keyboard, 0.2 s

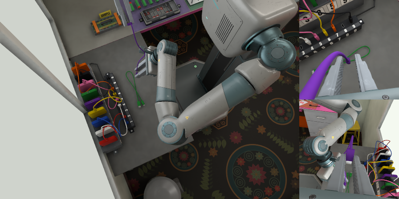R -81 758 540, 31 57 -76, -93 0 -37, 16. L -60 1081 472, -51 86 -3, -5 0 100, 26. Base. Camera 1226, 0 96 29, 100 0 0

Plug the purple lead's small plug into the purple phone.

R> x16 L> a1 s1
